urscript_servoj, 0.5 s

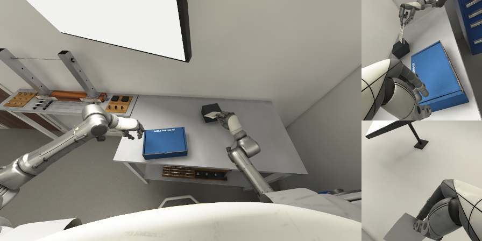R joints -12 25 -15 107 5 11 16, 564 -273 961, 83 30 -47, 44 16 88, 0, tips 17 44 134, 18 56 135, 7 48 70, -11 45 62. L joints 23 55 -39 125 68 -64 -19, 491 196 936, 0 3 -100, -26 97 3, 16, tips 16 -34 134, 24 -66 135, 6 -67 135, -11 -68 131. Torso joints 844. Base. Head -6 53. Camera 126 -7 1535, 60 -7 -80, -11 -99 0
servoj([-0.2151, 0.4365, -0.2646, 1.8717, 0.0885, 0.1943, 0.2719]) # right
rq_move(255) # right
set_thumb([0.017, 0.044, 0.134]) # right
set_index([0.018, 0.056, 0.135]) # right
set_middle([0.007, 0.048, 0.070]) # right
set_ring([-0.011, 0.045, 0.062]) # right
servoj([0.4018, 0.9571, -0.6886, 2.1816, 1.1848, -1.1126, -0.3385]) # left
rq_move(216) # left
set_thumb([0.016, -0.034, 0.134]) # left
set_index([0.024, -0.066, 0.135]) # left
set_middle([0.006, -0.067, 0.135]) # left
set_ring([-0.011, -0.068, 0.131]) # left
set_torso([0.844])
set_base([0.000, 0.000, 0.0000])
set_head([-0.1088, 0.9234])

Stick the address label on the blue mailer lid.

servoj([-0.0409, 0.7099, -0.5642, 1.8059, 0.1400, 0.3830, 0.4214]) # right
set_thumb([0.018, 0.049, 0.132]) # right
set_index([0.019, 0.050, 0.133]) # right
rq_move(215) # left
set_index([0.024, -0.066, 0.136]) # left
